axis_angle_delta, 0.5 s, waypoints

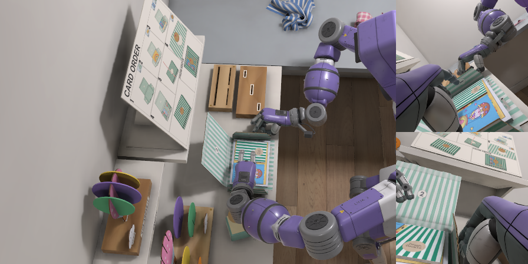R 530 -105 19, 65 28 -71, 76 -25 60, 0, tips 21 44 80, 17 51 126, 6 44 74, -10 40 66. L 536 64 40, 0 -46 -89, 0 89 -46, 84, tips 16 22 117, 21 -114 119, 5 -41 64, -13 -116 116. Base. Camera 475 878 1596, 14 -52 -84, -99 -11 -9

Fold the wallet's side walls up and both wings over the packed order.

right position: 0.1 -0.3 -0.9; rotation: -0.36 0.86 0.37 0.4; thumb: 0.0 0.0 0.1; index: 0.0 -0.6 -0.1; middle: 0.0 0.0 0.0; ring: 0.0 0.0 0.0
left position: 0.0 -0.5 0.3; rotation: -0.98 0.03 -0.19 0.6; gripper: 8.3; thumb: -0.1 -0.1 0.1; index: 0.0 0.0 0.0; middle: 0.0 0.0 0.0; ring: 0.0 0.0 0.0
base: 0.0 0.0 0.0
